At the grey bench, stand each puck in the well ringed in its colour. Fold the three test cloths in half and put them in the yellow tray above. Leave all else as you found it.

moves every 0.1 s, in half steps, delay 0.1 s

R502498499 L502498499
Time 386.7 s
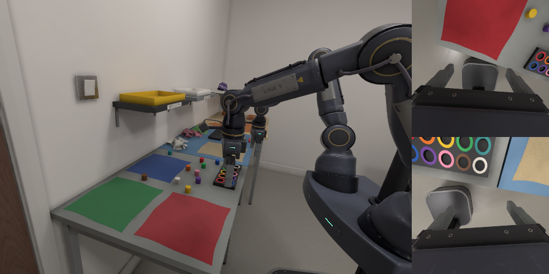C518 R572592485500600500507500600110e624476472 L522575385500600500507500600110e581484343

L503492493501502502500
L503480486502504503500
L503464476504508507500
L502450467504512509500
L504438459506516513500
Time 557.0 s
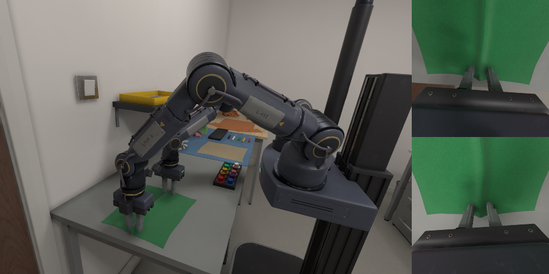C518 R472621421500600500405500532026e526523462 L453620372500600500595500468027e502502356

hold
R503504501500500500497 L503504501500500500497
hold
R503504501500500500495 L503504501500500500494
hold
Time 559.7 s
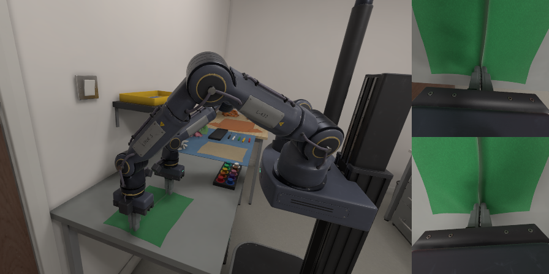C518 R471620421500600500405500532002e526523463 L453620372500600500595500468002e502502356

R503464501 L504464502
R504462499 L504460502
R503452501 L503452501
R506448501 L504448499
R504444499 L506446501
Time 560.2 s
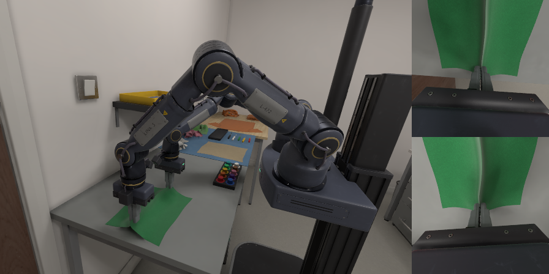C518 R472612421500600500405500532002e527517464 L453611372500600500595500468002e505496355

R506446501 L507444503
R507446503 L508444502
R507446503 L511446502
R509446503 L512448504
R512448504 L513448506
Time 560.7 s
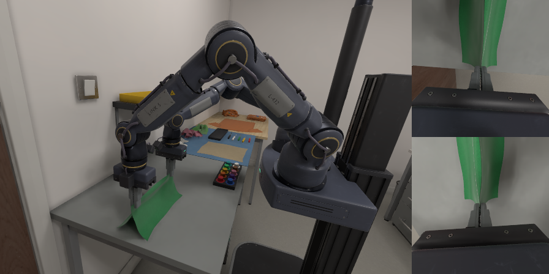C518 R472598421500600500405500532002e529508466 L455598372500600500595500468002e511487354

R513450506 L515452504
R513458506 L515458504
R508468504 L512466504
R508474504 L509472503
L508482502
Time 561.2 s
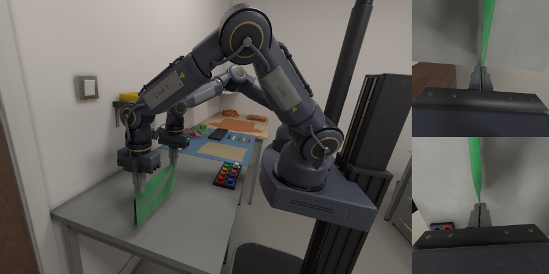C518 R475587422500600500405500532002e532500469 L457587373500600500595500468002e517479353

R506494501
R503498501
hold
hold
hold
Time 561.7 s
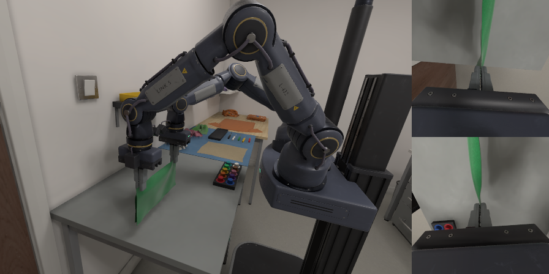C518 R475584422500600500405500532002e533499469 L458584373500600500595500468002e518478353

R505488511499500503500 L506488508
R508478519501500504500 L509476518501500504500
R513466527502500506500 L512464528502500506500
R517460532503500508500 L515460533503500508500
R518452538503500508500 L517454537503500508500
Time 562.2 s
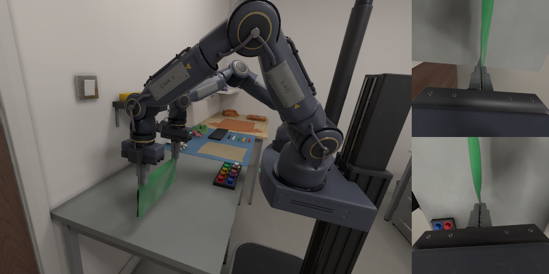C518 R477581425498600501405498532002e535495472 L460581376498600500595502468002e521475354

R519448543503500508500 L520448542503500508500
R522442548504500509500e535452542 L522440548504500509500
R524438551505500511500 L523436549504500509500
R525432553505502511500 L523432552505500511500
R524432554505500511500 L524432554503500512500
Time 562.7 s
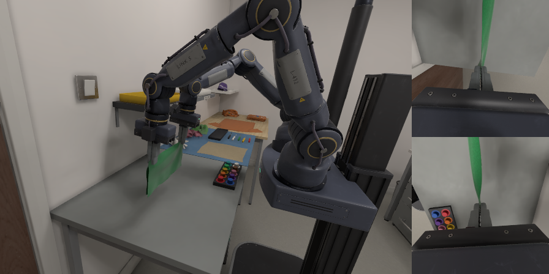C518 R481567436489599504406489532002e544481482 L464567387490599503594511468002e530467356

R524432554503500512500 L524432554503500512500
R525432556502500511500 L524432554503500512500
R525432553504500509500 L524434554505500511500
R524432554505500511500 L524434554505500511500
R524432554505500511500 L524434554504500509500
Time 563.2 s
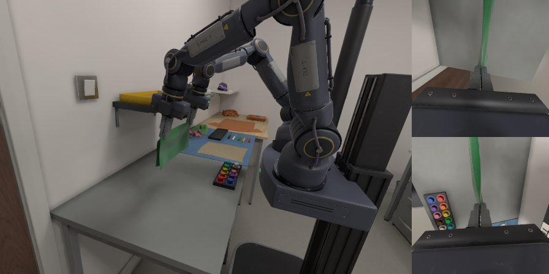C518 R487550450479598507408478531002e559469491 L470550401479598506593522469002e541460357

R524434554505500511500 L524434551504500509500
R524434551503502512500 L523432552503500512500
R524434551503500512500 L523432552503500512500
R521434553505500511500 L521434553503500512500
R519434554505500511500 L519434554506502513500
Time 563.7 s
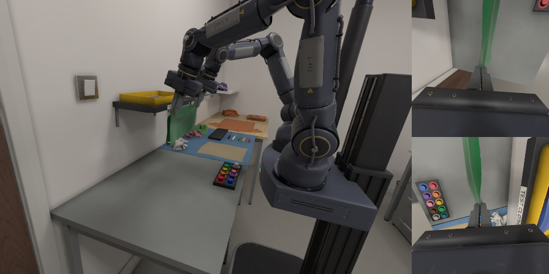C518 R493532464469594510411467531002e576460498 L475533414470595510590532470002e549456358

R518430556504500514500 L516432557504502514500
R516432557504500514500 L513434556504500514500
R511432560505502516500 L511432560504500514500
R505436559505502516500 L505434559505500516500
R499434560505500516500 L499434560507500517500
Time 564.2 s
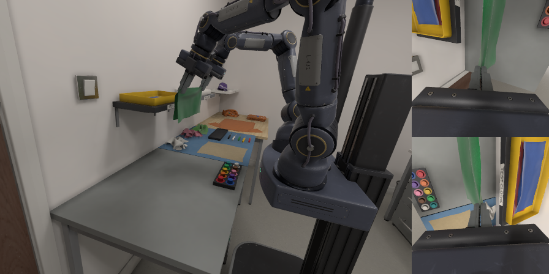C518 R496515479458590514415456529002e593456502 L479515429459590514585543471002e552455360

R493436562507500517500 L493436562507500517500
R484440563507500517500 L484440563505500516500
R474444563505500516500 L474446563505500516500
R462454561506500513500 L460456560505500516500
R448464559506502513500 L447466557504500514500
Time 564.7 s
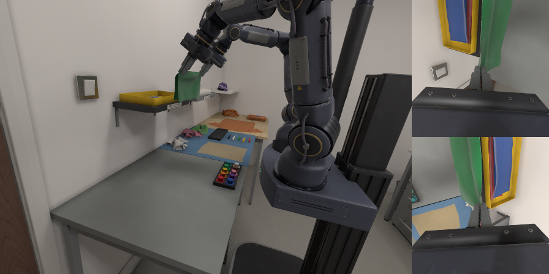C518 R493499495446582518422443527002e601455503 L476500445447583518578556473002e547455368

R433478551504502514500 L432478550504500514500
R425490542504500514500 L425490542504500514500
R422498537504500514500 L421498536506500513500
R421500533506500513500 L421502533505500511500
R421502533505500511500e435528514 L420502531503500512500
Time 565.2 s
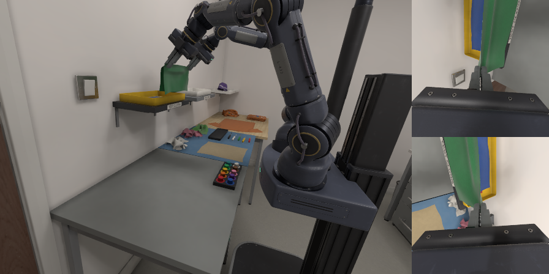C518 R476495508437575521429434525002e590458505 L458495458438576521572565476002e537459381

R420502531503500512500 L420502531504500514500
R421502533503500512500 L421504533504500514500
R424502531506500513500 L424504531503500512500
R431502526505500511500 L429502528505500511500
R437500525502500511500 L437500525504500509500
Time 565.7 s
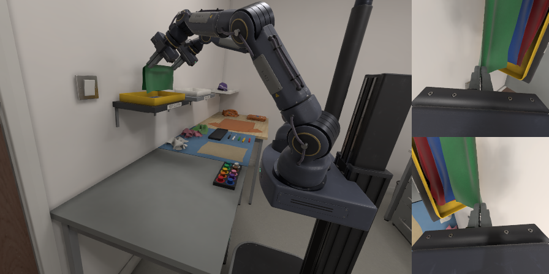C518 R455496517431568524435427522002e574466507 L437496467431569523565573478002e527468393

R449498521503500508500 L448500520503500508500
R457498519503500508500 L456500517503500508500
R464500514503500508500 L464500514503500508500
R471500510 L471500510502500506500
R479498509502500503500 L481500508
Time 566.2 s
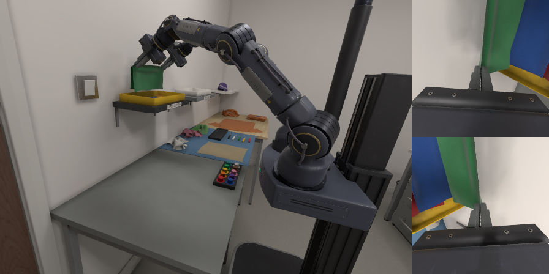C518 R441497522426563525441422521002e562473507 L423497473427563525560577480002e520478403

R486498504 L488500503
L496498501501500502500
hold
hold
hold
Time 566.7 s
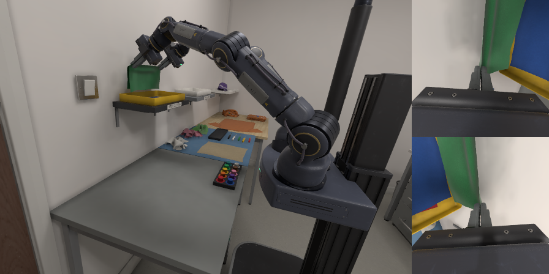C518 R437497524425562525442421520002e559475506 L420497474426562525559578480002e518482407

hold
hold
hold
R502498496 L504500495
hold
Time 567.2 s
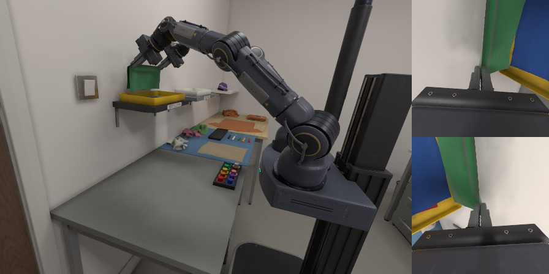C518 R437497524425562525442421520002e559475506 L420497474426562525559578480002e518482407

L502498496
hold
hold
hold
R503498498499500503500
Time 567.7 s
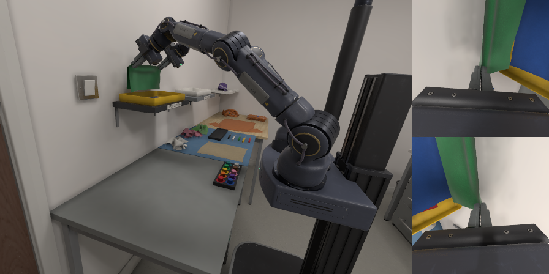C518 R437497524425562525442421520002e559475506 L420497474426562525559578480002e518481407

hold
hold
hold
hold
hold
hold
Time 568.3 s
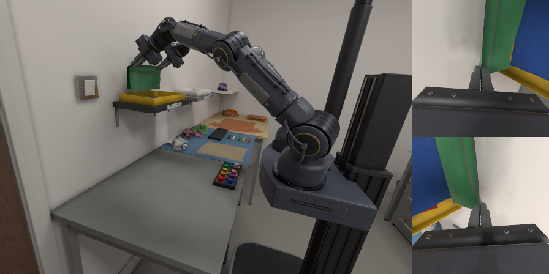C518 R438497524425561525442421520002e559475506 L420497474426562525559578480002e518481407

hold
R501504497 L502502496
R501508497 L501506497
R499514498 L501510497499500503500
R497516499 L500516500
R494522499 L499520498
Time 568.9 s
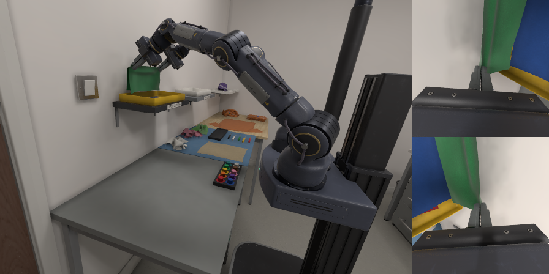C518 R437499524425561525442421520002e559475506 L420499474425561525558579480002e518481406

R492524498 L494526499
R491528501501500497500 L493528500501502497500
R493528500499500496500 L494528502499502496500
R505524497497500492500 L505522497497500492500
R519520492497500488500 L519520492495500489500
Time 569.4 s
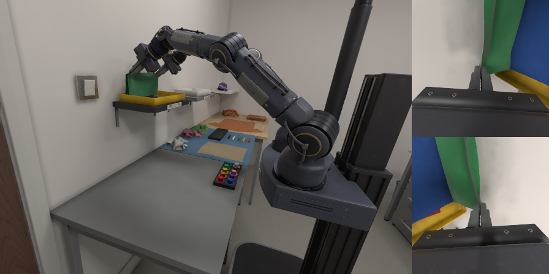C518 R434506524426563525441422521002e556478507 L418506474427563525560577479002e517483406

R529518490496500486500 L531518489496500486500
R533518488496500486500 L533520488496500486500
R531518489496500486500 L530520487496500486500
R528520488495500484500 L528522488495500484500
R527522490496500486500 L527520490496500486500
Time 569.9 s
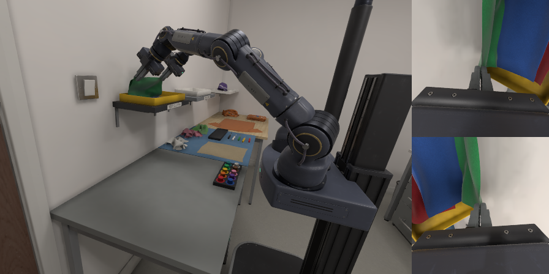C518 R441511522435572522432431523002e558477507 L424512472435573522568569476002e517481404

R525518491497500488500 L525518491497500488500
R521514491496500491500 L522514490496500491500
R517510493497500492500 L519510492497500492500
R513508494498500494500 L513508494498500494500
R509504496 L509504496
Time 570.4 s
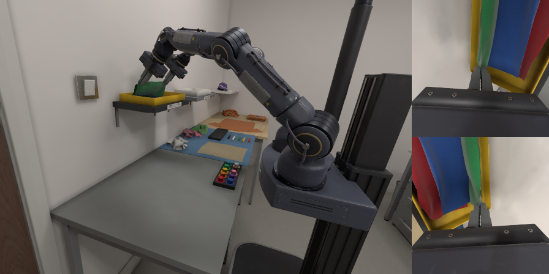C518 R446516520441579520426438525002e559476508 L429516470442579520574562474002e518480402

L505502497
hold
hold
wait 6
R500494500 L500494500
R496490501501500502500 L497488499501500502500
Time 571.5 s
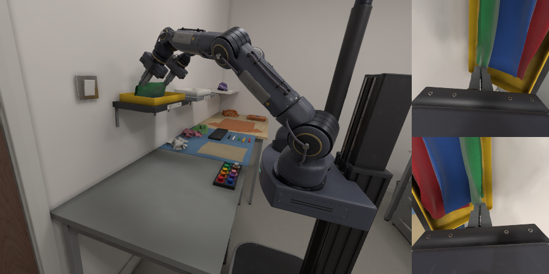C518 R447516520442579520425439526002e559476508 L430516470443579520575561474002e518480402

R494484502501500504500 L494484502502500506500
R489478502503500508500 L489480502503500508500
R488472503504500509500 L486474504503498508500
R483472504504500509500 L483470504504498509500
R483468507502500511500 L483470504503500512500
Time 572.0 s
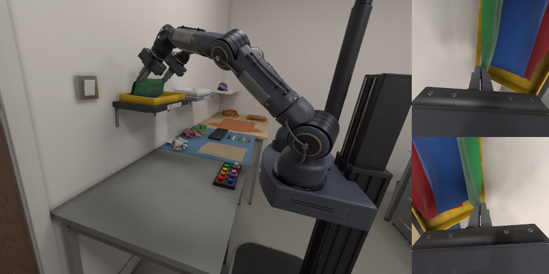C518 R444512521438576521428435524002e558476507 L427512471439576521572565476002e517481404

R482466505503500512500 L483468504503500512500
R483466504505500511500 L483466504505500511500
R486468504504500509500 L486466504505500511500
R488468503504500509500 L486468504502500511500
R488470503504500509500 L488472503502500511500
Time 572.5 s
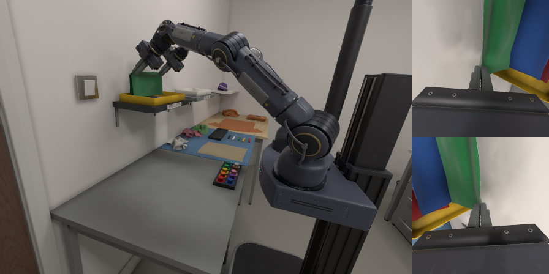C518 R439504523432569523434428523002e557477506 L422503473431569523565572478002e518482406

R488480503504500509500 L488482503503500508500
R489492502503500508500 L488492501503500508500
R492500503 L491500501
R496502501499500503500 L496500498
R499500498
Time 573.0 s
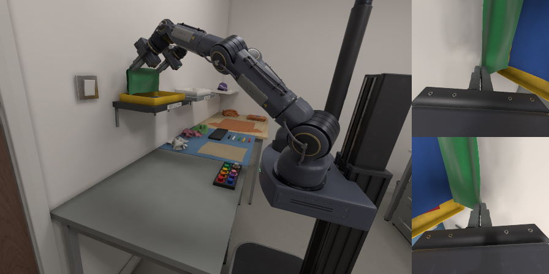C518 R436501524428565525439424521002e555478505 L419501474428565524561576479002e517484409

L502500499
hold
hold
hold
hold
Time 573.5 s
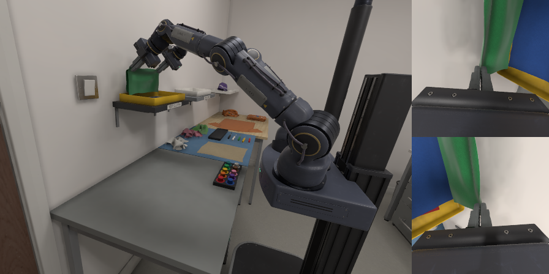C518 R435501524428565524439424521002e555478505 L418501474428565524561576479002e517485409

hold
hold
hold
hold
hold
